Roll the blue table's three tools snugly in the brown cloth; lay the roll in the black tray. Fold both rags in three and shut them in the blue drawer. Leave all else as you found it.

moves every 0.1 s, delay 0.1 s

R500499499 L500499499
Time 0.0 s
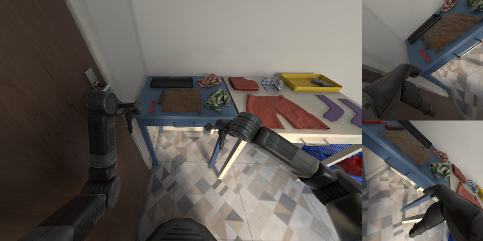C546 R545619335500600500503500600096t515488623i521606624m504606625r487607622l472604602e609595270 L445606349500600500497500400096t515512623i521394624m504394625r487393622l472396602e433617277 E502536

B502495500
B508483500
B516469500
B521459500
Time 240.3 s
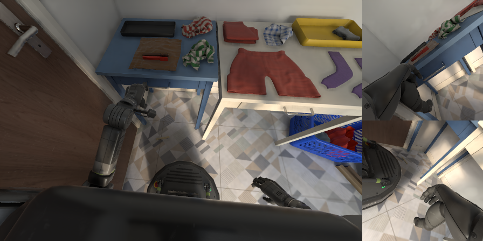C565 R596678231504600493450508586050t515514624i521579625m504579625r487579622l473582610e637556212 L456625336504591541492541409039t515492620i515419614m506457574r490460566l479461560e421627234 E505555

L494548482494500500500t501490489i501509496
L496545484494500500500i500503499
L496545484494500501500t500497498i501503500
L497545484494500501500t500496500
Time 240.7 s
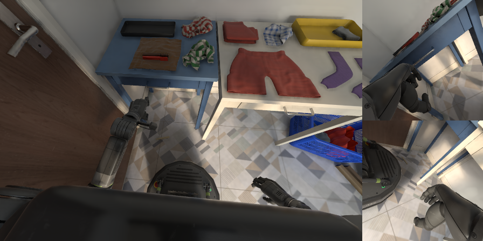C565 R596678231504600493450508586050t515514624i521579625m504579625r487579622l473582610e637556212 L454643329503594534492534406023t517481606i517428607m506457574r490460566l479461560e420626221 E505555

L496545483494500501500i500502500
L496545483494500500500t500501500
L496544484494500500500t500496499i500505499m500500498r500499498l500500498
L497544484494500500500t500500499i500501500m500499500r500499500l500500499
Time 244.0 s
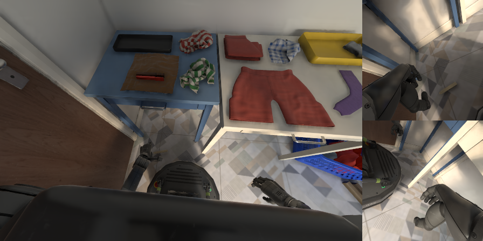C565 R596678231504600493450509586050t515514624i521579625m504579625r487579622l473582610e636556209 L443725290500600500513500401019t516477607i517429608m506456574r490460566l479461560e436626205 E505555

B533500500
B518500500
hold
hold
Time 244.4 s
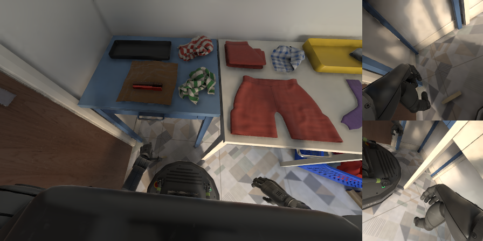C565 R596678231504600492450509586050t515514624i521579625m504579625r487579622l473582610e637556211 L443725290500600500513500401019t516477607i517429608m506456574r490460566l479461560e437626206 E505555

hold
hold
hold
L500501501
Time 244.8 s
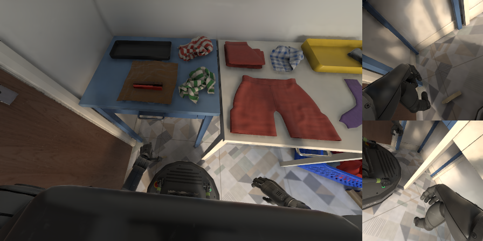C565 R596678232504600493450508586050t515514624i521579625m504579625r487579622l473582610e637556212 L443725291500600500513500401019t516477607i517429608m506456574r490460566l479461560e437626208 E505555

R499503500e500503502 L500504499e502503499
R499509499499500500500e501509505 L499510498499500500500e505509499
R499516499e501516509 L499518497e506516498
R500521499e501522511 L500523498e507521499
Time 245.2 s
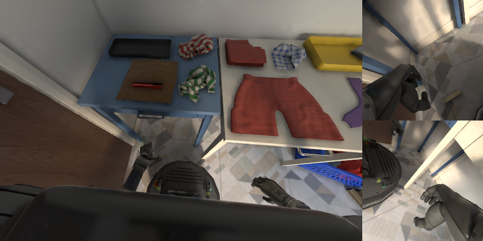C566 R596678230504600492450509586050t515514624i521579625m504579625r487579622l473582610e637555212 L443725289500600499513499401019t516477607i517429608m506456574r490460566l479461560e438625207 E505555

R499527499e501528509 L499529498e507524501
R500528500499500500500e500529508 L500529499500500500500e507525503
R499525500e501527510 L500527499499500500500e505524502
R499522500e502524514 L500524500e504523500
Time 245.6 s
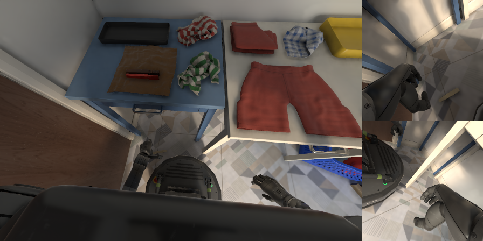C569 R595677222504600491450510586050t515514624i521579625m504579625r487579622l473582610e636553208 L442725280500600499514499401019t516477607i517429608m506456574r490460566l479461560e440622200 E505555

R499520500e502524517 L499521500e502523498
R500521500e502524517 L499521500e502523498
R500522500e502525517 L499522500e502523499
R499522501e502526516 L500523500e503523500
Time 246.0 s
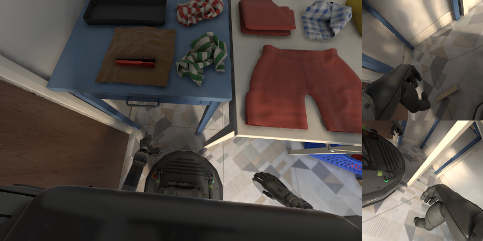C573 R595672214504599491450510586050t515514624i521579625m504579625r487579622l473582610e636550206 L441720272500600498514498401019t516477607i517429608m506456574r490460566l479461560e440618191 E505555

R499522501e502526517 L500523500e503523500
R499521500e502526518 L500521501e502523499
R500521500e502526519 L500521501e502523499
R500522501e502528519 L500522501e503524499
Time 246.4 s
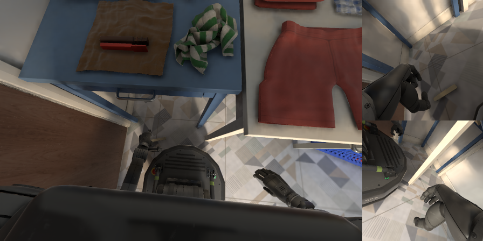C578 R594667206504599491450510586050t515514624i521579625m504579625r487579622l473582610e637546204 L440715263500600498514498401019t516477607i517429608m506456574r490460566l479461560e440613182 E505555

R500521501e502529519 L500522502e503524499
R499520502e502529521 L500520503501500500500e503524499
R499516502501500500500e502527525 L500515503e502522496
R500510502e502520520 L500509504e502516496
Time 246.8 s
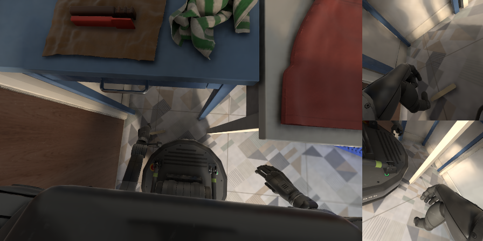C583 R593659197504600491449510586050t515514624i521579625m504579625r487579622l473582610e637540203 L440707254500600499514499401019t516477607i517429608m506456574r490460566l479461560e441606172 E505555

R500503502502500500500e501510511 L500502504501500500500e502508498
Le502501500
L500499499501500499500
hold
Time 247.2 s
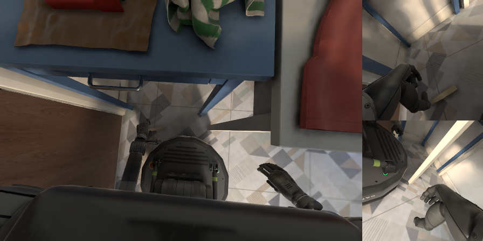C585 R593654195504600493449508586050t515514624i521579625m504579625r487579622l473582610e637539205 L440701252500600500515500401019t516477607i517429608m506456574r490460566l479461560e441604168 E505555

hold
hold
Lt501501501i500499502m500500501
Lt501506509i500491511m499499513
Lt501519517i502478517m498483537
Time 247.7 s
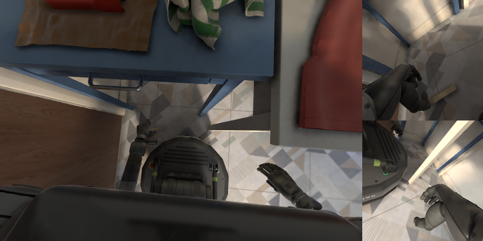C585 R593654195504600493449508586050t515514624i521579625m504579625r487579622l473582610e637539205 L440702252500600500515500401019t517477607i517429608m506456574r490460566l479461560e441604168 E505555

Lt501528515i503471512m499460546
Lt499527506i505478504m501446533
Lt497516499i505490499m502461513
Li504497499m501476501
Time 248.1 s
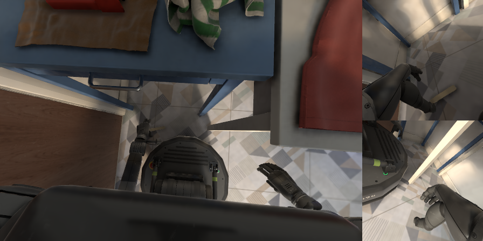C585 R593654194504600493449508586050t515514624i521579625m504579625r487579622l473582610e637539205 L440702252500600500515500401091t517508624i521396625m505410626r490460566l479461560e441604168 E505555

Lm500489499
hold
hold
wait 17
Le495500501
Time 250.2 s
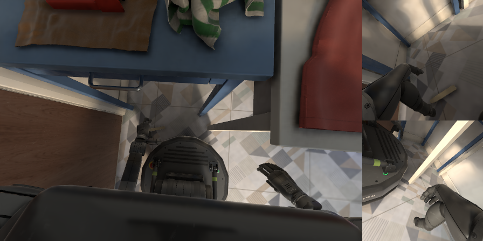C585 R593654194504600493449508586050t515514624i521579625m504579625r487579622l473582610e637539205 L440702252500600500515500401096t515512623i523398626m506394625r490460566l479461560e441604168 E505555

Le487499501
Le479499502
Le475499503
L500500500e473499504
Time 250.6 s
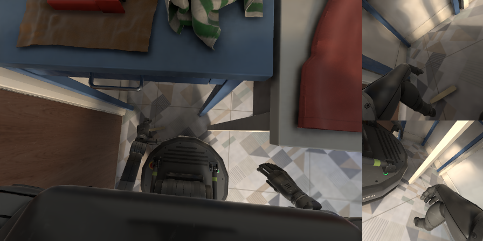C584 R593655195504600493449508586050t515514624i521579625m504579625r487579622l473582610e637539205 L440702252500600500515500401096t515512623i523398626m506394625r490460566l479461560e437604168 E505555

L500500500500500500500e471499506
Le469499509
Le467498512
Le465497515
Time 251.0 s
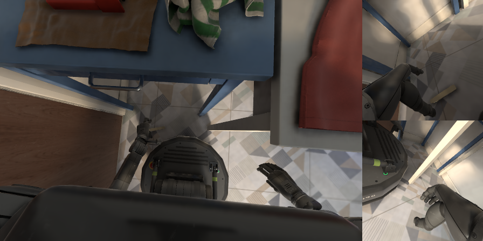C585 R593655194504600493449508586050t515514624i521579625m504579625r487579622l473582610e637539205 L440702252500600500515500401096t515512623i523398626m506394625r490460566l479461560e426603170 E505555

Le464497518
Lt500492502i501500500m500503500e466498520
L500505500t500486502i500506500m500509500e480501516
L500510500t500484501i500509499m500512500e496504509
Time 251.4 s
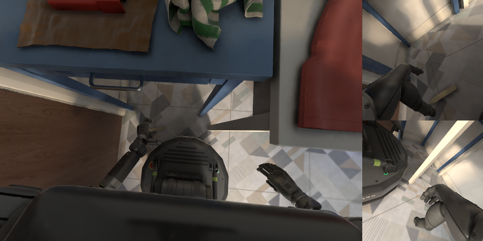C584 R593655195504600493449508586050t515514624i521579625m504579625r487579622l473582610e637539205 L440702252500600500515500401096t515510623i524399626m506395625r490460566l479461560e412602177 E505555

L500514499500499499500t500489500i500508499m500512500e508506504
L500514500501499498500t500490499i500508499m500512500
L500514500t500488500i500512500m500512500
L501515499t500487500i500512500m500512500
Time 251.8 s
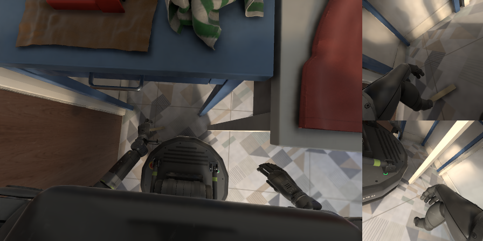C584 R593655195504600493449508586050t515514624i521579625m504579625r487579622l473582610e637539205 L440707252501600501515500401068t515493624i524410625m506410625r490460566l479461560e413604179 E505555

L501514499500500499500t500490500i500512500m500512500
L500514500t500498500i500502500m500501500
L499514500501500499500t501487497i500507499m500506498r500500498l500500498
L501514499t500499500i500504500m500504500r499500500l501500500
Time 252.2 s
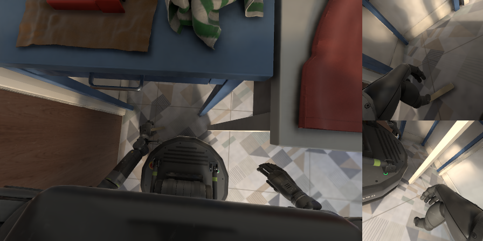C584 R593655195504600493449508586050t515514624i521579625m504579625r487579622l473582610e637539205 L440713252502600501516500401042t515480624i524424625m506424625r490460566l479461560e417607181 E505555

L501514499t500494499i500505500m500505500r500500499l500500499e511506506
L500514500500499499500t501483496i499510498m500510498r500500498l500500498e508506509
L499514500t500500501i500501500m500501500r500500501l500500501e509507509
L501515499t500509502i500497501m500497501e511507507
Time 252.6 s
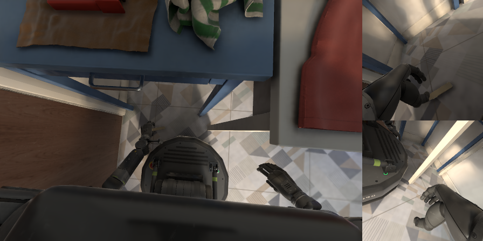C584 R593655195504600493449508586050t515514624i521579625m504579625r487579622l473582610e637539205 L440719252503600502516501401024t515470623i523431625m506430624r490460564l478461558e422609183 E505555

L501514499501500499500e508507509
L501514499e503506512
L501514500501500498500e499505516
L500515499e497506518
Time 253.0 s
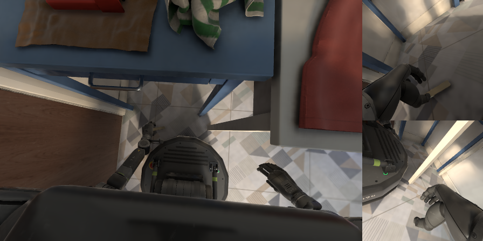C585 R593655195504600493449508586050t515514624i521579625m504579625r487579622l473582610e637539205 L441724251505600502516502401035t515478625i523428626m506428625r490460566l478461560e425612186 E505555

L500514499500499499500e497506519
L500513500e499505518
L499508500e500503513
Le500501505
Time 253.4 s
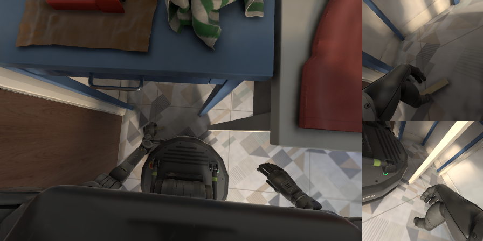C585 R593655194504600493449508586050t515514624i521579625m504579625r487579622l473582610e637539205 L441730251506600503517502401036t515479625i523428626m506427625r490460566l478461560e424614194 E505555

hold
hold
L500500500
hold
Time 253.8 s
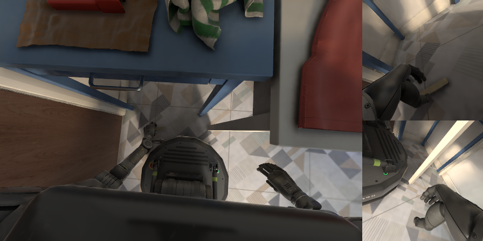C584 R593655195504600493449508586050t515514624i521579625m504579625r487579622l473582610e637539204 L441731251506600502517501401036t515479625i523428626m506427625r490460566l478461560e424614195 E505555

L501501500
L501503500500500499500
L501505500
L500506500
